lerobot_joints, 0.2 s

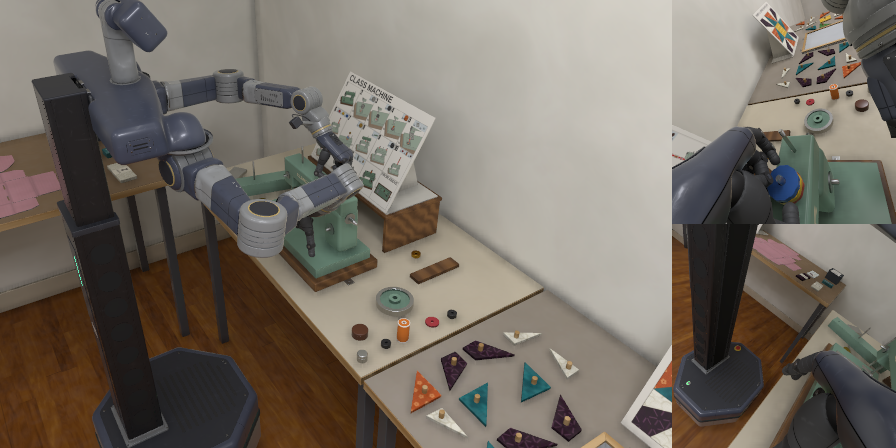R joints 79 87 -98 99 124 -89 -83, 309 -293 956, -20 -5 -98, -24 97 0, 96, tips 15 -11 123, 23 103 125, 6 106 125, -10 40 66, -21 39 59. L joints -1 86 -82 66 90 -58 8, 492 -182 1019, -18 -10 -98, -50 87 0, 29, tips 16 -16 107, 16 -78 108, 6 -43 74, -10 -40 66, -21 -39 59. Torso joints 588. Base. Camera -303 -1429 1879, 45 70 -56, 84 -54 1
{"right_j1.pos": 79.4, "right_j2.pos": 87.1, "right_j3.pos": -98.3, "right_j4.pos": 98.9, "right_j5.pos": 123.6, "right_j6.pos": -89.4, "right_j7.pos": -82.7, "right_grip.pos": 100, "right_thumb_x.pos": 15.2, "right_thumb_y.pos": -10.6, "right_thumb_z.pos": 123.4, "right_index_x.pos": 23.2, "right_index_y.pos": 102.9, "right_index_z.pos": 125.2, "right_middle_x.pos": 6.4, "right_middle_y.pos": 105.8, "right_middle_z.pos": 125.2, "right_ring_x.pos": -9.6, "right_ring_y.pos": 40.4, "right_ring_z.pos": 65.7, "right_little_x.pos": -21.0, "right_little_y.pos": 38.9, "right_little_z.pos": 59.4, "left_j1.pos": -0.5, "left_j2.pos": 86.4, "left_j3.pos": -82.0, "left_j4.pos": 66.0, "left_j5.pos": 90.5, "left_j6.pos": -57.6, "left_j7.pos": 8.1, "left_grip.pos": 30, "left_thumb_x.pos": 16.0, "left_thumb_y.pos": -16.5, "left_thumb_z.pos": 107.3, "left_index_x.pos": 15.9, "left_index_y.pos": -77.7, "left_index_z.pos": 107.8, "left_middle_x.pos": 6.4, "left_middle_y.pos": -43.5, "left_middle_z.pos": 73.8, "left_ring_x.pos": -10.0, "left_ring_y.pos": -40.5, "left_ring_z.pos": 65.9, "left_little_x.pos": -21.0, "left_little_y.pos": -39.0, "left_little_z.pos": 59.5, "t1.pos": 588.4, "forward.pos": 0.0, "left.pos": 0.0, "turn_left.pos": 0.0}

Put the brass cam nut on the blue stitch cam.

{"right_j1.pos": 79.3, "right_j2.pos": 86.2, "right_j3.pos": -98.0, "right_j4.pos": 97.1, "right_j5.pos": 122.4, "right_j6.pos": -87.3, "right_j7.pos": -81.8, "right_grip.pos": 77, "right_thumb_x.pos": 15.2, "right_thumb_y.pos": 5.4, "right_thumb_z.pos": 124.4, "right_index_x.pos": 24.1, "right_index_y.pos": 92.1, "right_index_z.pos": 124.8, "right_middle_x.pos": 6.4, "right_middle_y.pos": 94.2, "right_middle_z.pos": 125.3, "right_ring_x.pos": -9.7, "right_ring_y.pos": 40.4, "right_ring_z.pos": 65.5, "right_little_x.pos": -21.6, "right_little_y.pos": 38.8, "right_little_z.pos": 59.3, "left_j1.pos": 0.3, "left_j2.pos": 87.7, "left_j3.pos": -80.7, "left_j4.pos": 66.6, "left_j5.pos": 91.2, "left_j6.pos": -59.5, "left_j7.pos": 8.2, "left_grip.pos": 30, "left_thumb_x.pos": 15.2, "left_thumb_y.pos": -16.8, "left_thumb_z.pos": 107.4, "left_index_x.pos": 15.5, "left_index_y.pos": -77.8, "left_index_z.pos": 107.7, "left_middle_x.pos": 6.4, "left_middle_y.pos": -43.6, "left_middle_z.pos": 73.4, "left_ring_x.pos": -10.1, "left_ring_y.pos": -40.5, "left_ring_z.pos": 65.9, "left_little_x.pos": -20.8, "left_little_y.pos": -38.9, "left_little_z.pos": 59.4, "t1.pos": 588.5, "forward.pos": 0.1, "left.pos": 0.0, "turn_left.pos": 0.0}
